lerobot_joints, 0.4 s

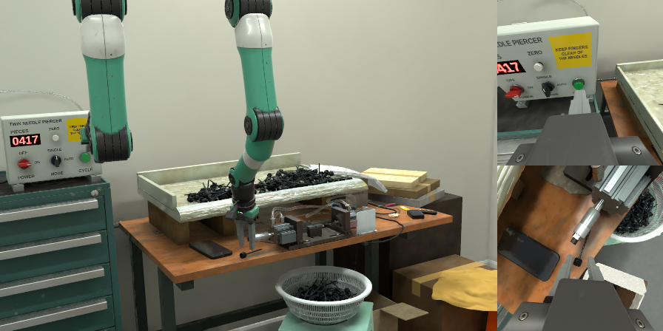R joints 15 -21 75 -12 -39 64, 148 -273 45, 23 -20 -95, -93 -35 -15, 28. L joints -18 -6 112 -11 -42 11, 443 88 360, 89 -16 -42, -18 -98 0, 0. Torso joints 460. Base. Camera -1148 668 587, 79 -58 -18, -60 -80 -4
{"right_j1.pos": 15.0, "right_j2.pos": -20.9, "right_j3.pos": 75.4, "right_j4.pos": -12.2, "right_j5.pos": -38.9, "right_j6.pos": 64.2, "right_grip.pos": 35, "left_j1.pos": -17.9, "left_j2.pos": -5.9, "left_j3.pos": 111.9, "left_j4.pos": -10.6, "left_j5.pos": -41.7, "left_j6.pos": 11.2, "left_grip.pos": 0, "t1.pos": 459.7, "forward.pos": 0.0, "left.pos": 0.0, "turn_left.pos": 0.0}

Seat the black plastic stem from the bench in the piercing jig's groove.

{"right_j1.pos": 36.6, "right_j2.pos": -19.0, "right_j3.pos": 75.1, "right_j4.pos": 7.9, "right_j5.pos": -41.7, "right_j6.pos": 43.3, "right_grip.pos": 27, "left_j1.pos": -17.9, "left_j2.pos": -5.9, "left_j3.pos": 111.9, "left_j4.pos": -10.6, "left_j5.pos": -41.7, "left_j6.pos": 11.2, "left_grip.pos": 0, "t1.pos": 459.7, "forward.pos": 0.0, "left.pos": 0.0, "turn_left.pos": 0.0}
